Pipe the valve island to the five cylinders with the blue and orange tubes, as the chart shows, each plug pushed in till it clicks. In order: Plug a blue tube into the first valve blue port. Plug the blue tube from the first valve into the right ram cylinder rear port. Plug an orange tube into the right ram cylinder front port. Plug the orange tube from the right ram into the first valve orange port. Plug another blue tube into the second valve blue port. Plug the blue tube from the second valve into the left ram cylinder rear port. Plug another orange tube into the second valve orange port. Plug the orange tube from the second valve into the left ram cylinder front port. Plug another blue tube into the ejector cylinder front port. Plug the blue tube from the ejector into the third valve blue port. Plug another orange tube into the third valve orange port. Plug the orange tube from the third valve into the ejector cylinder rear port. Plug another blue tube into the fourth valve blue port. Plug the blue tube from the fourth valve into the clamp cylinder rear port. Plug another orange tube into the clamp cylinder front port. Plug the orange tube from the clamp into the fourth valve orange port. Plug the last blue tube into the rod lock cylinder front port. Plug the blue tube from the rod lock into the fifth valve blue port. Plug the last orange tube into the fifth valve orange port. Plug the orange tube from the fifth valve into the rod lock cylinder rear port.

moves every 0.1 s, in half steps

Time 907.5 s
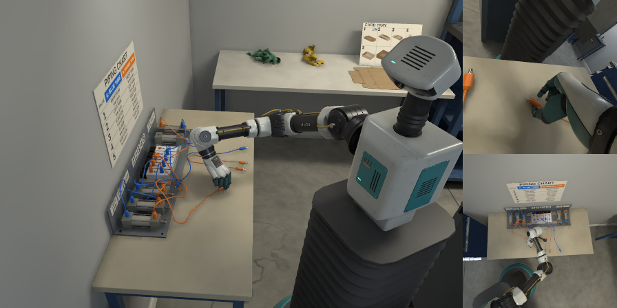C538 R498745512500600501571501430014t515527624i515567625m507544573r490540566l479539559e555684533

R492466523540532498500
R489484529552544498500
R485502532558552500500
R485514528559558504500
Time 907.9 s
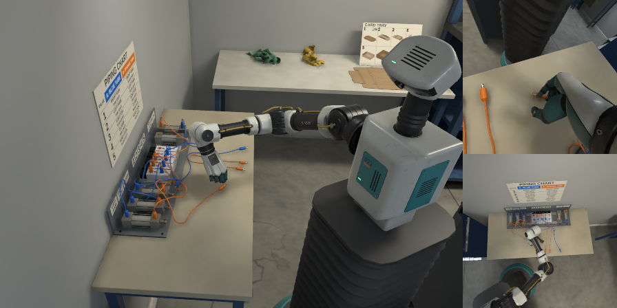C538 R496741519506594533550526417014t515527624i515567625m507544573r490540566l479539559e555684533

R484514522557558510500
R484510518556560514500
R485508514554560516500
R487506508553562520500
